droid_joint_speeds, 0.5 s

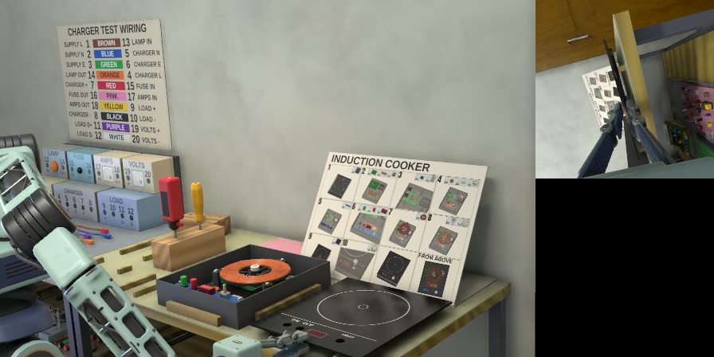R joints 116 93 33 64 47 71 -53, 239 -556 23, 100 0 -8, -8 0 -100, 10. Torso joints 378. Base. Camera -723 -1419 613, 71 67 -21, 67 -74 -7

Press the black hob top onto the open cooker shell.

[0.00, 0.02, 0.01, -0.02, 0.00, 0.02, -0.01, 1.00, 0.000, 0.000, 0.000, 0.000]
